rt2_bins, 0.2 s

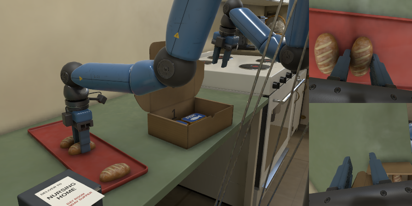R 407 -294 992, 24 -6 -97, -97 -1 -24, 36. L 487 338 802, 0 0 -100, -99 14 0, 41. Base. Camera -216 702 1172, 69 -66 -30, -70 -71 -2

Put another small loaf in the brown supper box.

0 128 128 128 128 128 128 157 128 128 128 128 128 128 155 128 128 128
